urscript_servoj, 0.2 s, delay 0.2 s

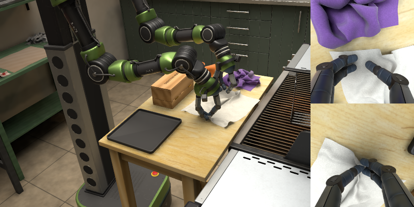R joints -2 11 95 9 -67 166, 600 -184 17, 0 0 -100, -96 -27 0, 0, tips 0 -5 145, 12 4 147, -12 6 147. L joints -19 19 84 11 -64 164, 614 19 17, 0 0 -100, 83 -56 0, 16, tips 0 15 142, 12 -18 144, -12 -19 144. Torso joints 748. Base. Camera 915 -1161 687, -41 76 -51, 90 41 -11
servoj([-0.0395, 0.1964, 1.6522, 0.1625, -1.1675, 2.8977]) # right
rq_move(255) # right
set_thumb([0.000, -0.005, 0.145]) # right
set_index([0.012, 0.004, 0.147]) # right
set_middle([-0.012, 0.006, 0.147]) # right
servoj([-0.3309, 0.3313, 1.4626, 0.1847, -1.1176, 2.8607]) # left
rq_move(223) # left
set_thumb([0.000, 0.015, 0.142]) # left
set_index([0.012, -0.018, 0.144]) # left
set_middle([-0.012, -0.019, 0.144]) # left
set_torso([0.748])
set_base([0.000, 0.000, 0.0000])

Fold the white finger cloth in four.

servoj([-0.0396, 0.1966, 1.6502, 0.1622, -1.1660, 2.8974]) # right
set_thumb([0.000, 0.029, 0.122]) # right
set_index([0.012, -0.023, 0.131]) # right
set_middle([-0.012, -0.021, 0.131]) # right
servoj([-0.3472, 0.2699, 1.5480, 0.1690, -1.1309, 2.8805]) # left
rq_move(176) # left
set_thumb([0.000, 0.029, 0.146]) # left
set_index([0.012, -0.028, 0.147]) # left
set_middle([-0.012, -0.027, 0.147]) # left
set_base([0.000, 0.000, -0.0002])
